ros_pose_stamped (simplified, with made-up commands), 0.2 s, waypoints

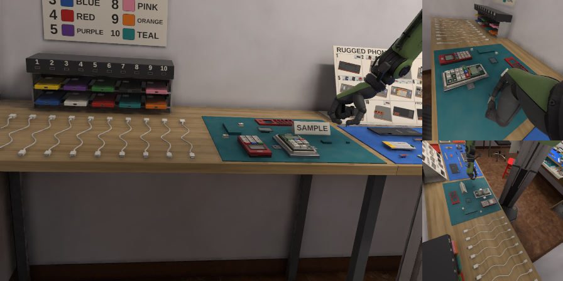R 176 -439 62, -7 37 -93, 98 -13 -12, 4, tips 18 33 107, 19 59 108, 7 45 64, -10 42 58. Base. Camera -59 721 355, 48 -82 -31, -85 -52 7
pose: {position: {x: 0.1757, y: -0.4394, z: 0.0624}, orientation: {x: -0.745, y: -0.640, z: -0.095, w: 0.165}}
gripper: {position: 0.0037}
thumb: {thumb_x: 0.0183, thumb_y: 0.0330, thumb_z: 0.1066}
index: {index_x: 0.0185, index_y: 0.0587, index_z: 0.1081}
middle: {middle_x: 0.0065, middle_y: 0.0446, middle_z: 0.0644}
ring: {ring_x: -0.0100, ring_y: 0.0422, ring_z: 0.0577}
base: {forward: 0.0000, left: 0.0000, turn_left: 0.000}

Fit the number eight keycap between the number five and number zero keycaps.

pose: {position: {x: 0.1875, y: -0.4204, z: 0.0574}, orientation: {x: -0.795, y: -0.580, z: -0.077, w: 0.162}}
gripper: {position: 0.0000}
thumb: {thumb_x: 0.0192, thumb_y: 0.0380, thumb_z: 0.1046}
index: {index_x: 0.0187, index_y: 0.0547, index_z: 0.1062}
middle: {middle_x: 0.0066, middle_y: 0.0447, middle_z: 0.0644}
ring: {ring_x: -0.0100, ring_y: 0.0405, ring_z: 0.0590}
base: {forward: 0.0003, left: 0.0000, turn_left: 0.000}
